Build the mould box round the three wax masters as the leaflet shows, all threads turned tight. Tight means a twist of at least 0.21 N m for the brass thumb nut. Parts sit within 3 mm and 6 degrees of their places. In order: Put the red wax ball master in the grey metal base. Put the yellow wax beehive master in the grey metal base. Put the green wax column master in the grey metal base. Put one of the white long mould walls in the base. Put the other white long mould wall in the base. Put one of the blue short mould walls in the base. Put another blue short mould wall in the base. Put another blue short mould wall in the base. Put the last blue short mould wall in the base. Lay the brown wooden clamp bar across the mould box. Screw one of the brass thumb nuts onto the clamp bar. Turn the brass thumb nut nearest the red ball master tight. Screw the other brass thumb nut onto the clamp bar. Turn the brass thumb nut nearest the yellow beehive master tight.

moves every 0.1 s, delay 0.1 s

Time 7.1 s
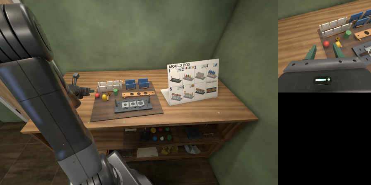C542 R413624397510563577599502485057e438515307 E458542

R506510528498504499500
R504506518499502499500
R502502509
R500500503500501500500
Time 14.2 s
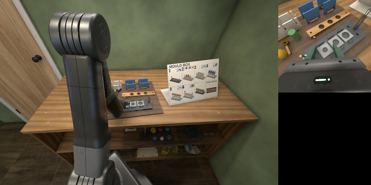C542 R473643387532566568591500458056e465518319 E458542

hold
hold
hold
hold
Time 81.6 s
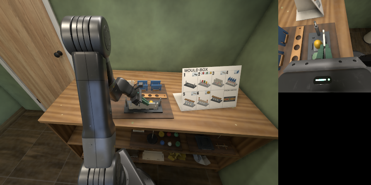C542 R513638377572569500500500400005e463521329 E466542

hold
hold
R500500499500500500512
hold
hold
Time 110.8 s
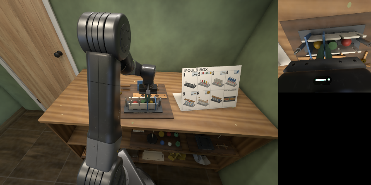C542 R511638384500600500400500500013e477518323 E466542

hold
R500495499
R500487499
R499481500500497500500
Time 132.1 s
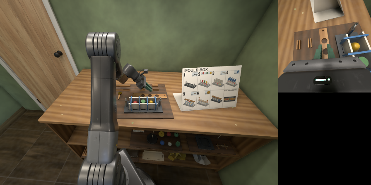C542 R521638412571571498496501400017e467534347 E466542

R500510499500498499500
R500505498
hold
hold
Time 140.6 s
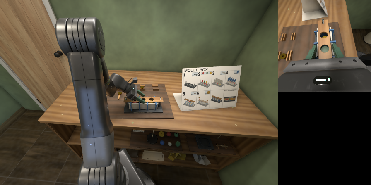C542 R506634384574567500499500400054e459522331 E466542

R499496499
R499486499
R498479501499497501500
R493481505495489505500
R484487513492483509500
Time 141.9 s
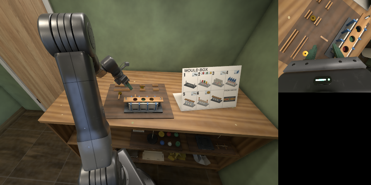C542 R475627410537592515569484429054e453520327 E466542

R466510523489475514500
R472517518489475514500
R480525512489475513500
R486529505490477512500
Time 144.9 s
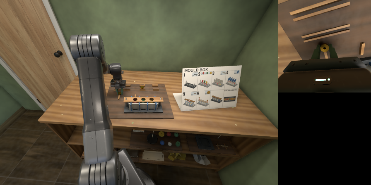C542 R458655420500600500599500485028e452536349 E466542

R500483498
R500470499500501500500
R500458499500502500500
R501451496500503500500
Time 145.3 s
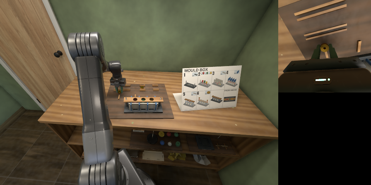C542 R458648420500600500599500484028e453533346 E466542

R503449492500503500500
R507455481500503499500
R513466467500504499500
R517479457500504500500
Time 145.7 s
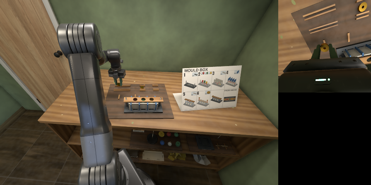C542 R459628416500600500598500480028e455525334 E466542

R519490452500503500500
R520498450499502500500
R519500450499502500500
R518502454500503500500
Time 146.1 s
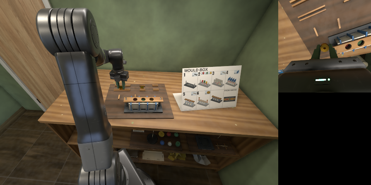C542 R467623397500600500597500475028e459515318 E466542

R515506461500503500500
R510509474
R504511488
R501509497
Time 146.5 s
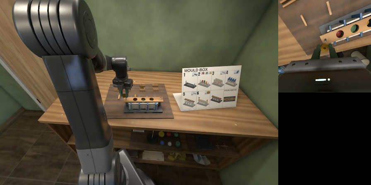C542 R473625381500600500596500472028e462511307 E466542

hold
hold
hold
R499499499500501500500
hold
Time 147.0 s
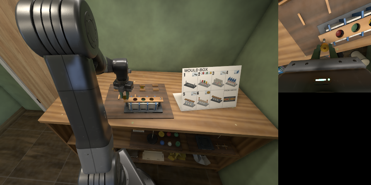C542 R474627380500600500596500472028e462512308 E466542

hold
hold
R500500500
R501500502
R501501504
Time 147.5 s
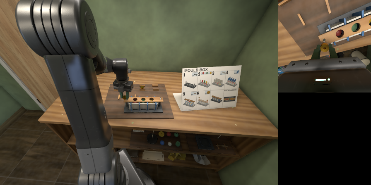C542 R474628381500600500596500471028e462512309 E466542

R501501505
R501500504
R501500504
R501501503
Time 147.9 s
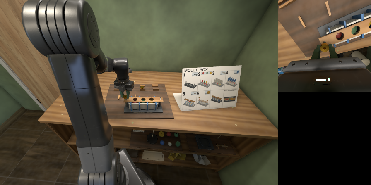C542 R474628383500600500596500471028e462512311 E466542

R501502503
R500503502
R500504500
R500505499
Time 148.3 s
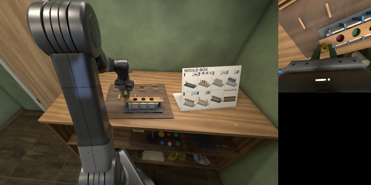C542 R475629384500600500596500471028e462513313 E466542

R500505499501500500500
R499505499
R499504499
R500503499
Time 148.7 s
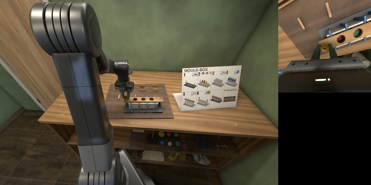C542 R475632384500600500596500471028e462514314 E466542

hold
hold
R499500499500524500504
R499500499500549500500
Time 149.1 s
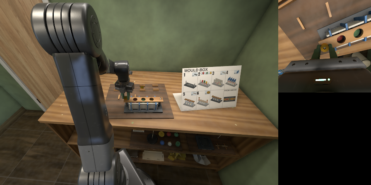C542 R475632384500600500594500467027e462514314 E466542

R499500499500558500500
R499500499500559500500
R499500499500559500500
R499500499500559500500
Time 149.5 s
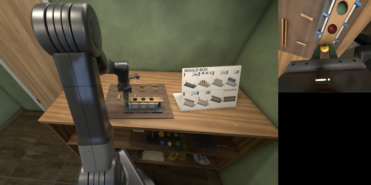C542 R475632384500600500527500404027e462514314 E466542

R499500499500559500500
R499500500500560500500
R499500500500560500500
R499500500500559500500
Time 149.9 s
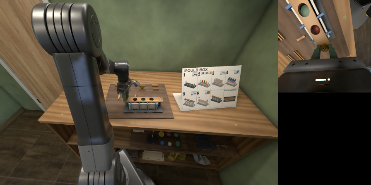C542 R475632384500600500442500418027e462514315 E466542

R499500500500559500500
R499500500500559500500
R499500500500560500500
R499500500500560500500
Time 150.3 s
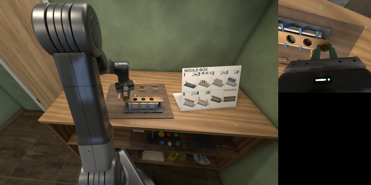C542 R475632384500600500400500492027e462514315 E466542

R499500500500559500500
R499500500500559500500
R500500500500559500500
R500500500500559500500
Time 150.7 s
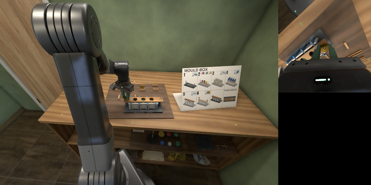C542 R475632384499600500423500564027e462514315 E466542

R500500500500560500500
R500500500500560500500
R500500500500559500500
R500499500500559500500
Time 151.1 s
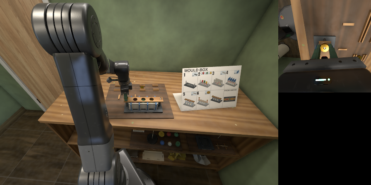C542 R475633384499600500511500599027e462514315 E466542

R500499500500559500500
R500499500500559500500
R500499499500560500500
R500499499500556500500
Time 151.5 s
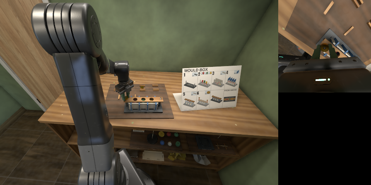C542 R475633384500600500584500554027e462514314 E466542

R500499499500535500500
hold
R500499499500502500500
hold
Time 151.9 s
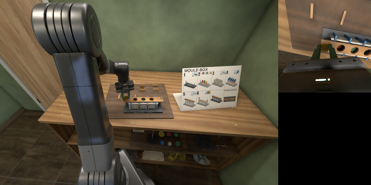C542 R475633384500600500596500526027e462514314 E466542

hold
R500499499500500500510
R500499499500500500508
hold
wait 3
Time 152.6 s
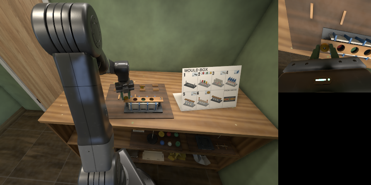C542 R475632384500600500597500526035e462514314 E466542

R499500499500496500500
R499500499500476500500
R499500499500455500500
R500499499500446500500
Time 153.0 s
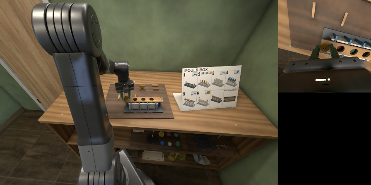C542 R475633384500600500588500548035e462514314 E466542

R500499499500444500500
R500499499500443500500
R500500499500443500500
R500500499500443500500
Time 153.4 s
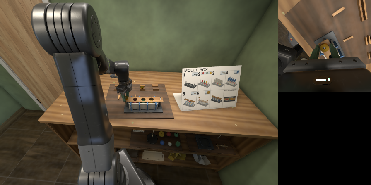C542 R475632384500600500523500597035e462514314 E466542

R499500499500443500500
R499499499500443500500
R500499499500443500500
R500499499500443500500
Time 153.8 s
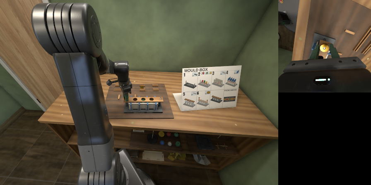C542 R475633384500600500442500582035e462514314 E466542

R500499499500443500500
R500499498500443500500
R500500498500444500500
R499500499500444500500
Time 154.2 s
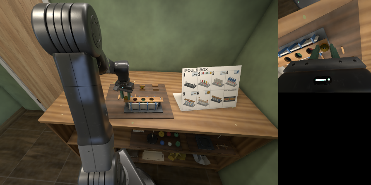C542 R475632384500600500401500511035e462514314 E466542

R499500499500443500500
R500499499500443500500
R500499499500443500500
R500499499500443499500
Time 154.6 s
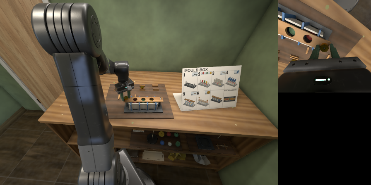C542 R475633384500600500419499441035e462514314 E466542

R500500499500443499500
R500500499500443500500
R500499499500443500500
R499499499500443500500
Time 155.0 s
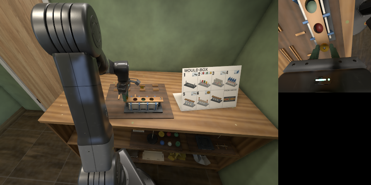C542 R475633384500600500501500400035e462514314 E466542

R499499499500443500500
R500500499500444500500
R500499499500448500500
R500499499500467500500
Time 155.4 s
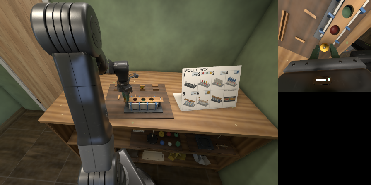C542 R475633384500600500568500427035e462514314 E466542

R500499499500487500500
hold
hold
R499500500500501500487
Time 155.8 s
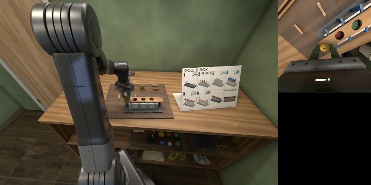C542 R475632384500600500587500450035e462514314 E466542

hold
hold
R500499498
R500499499500504500500
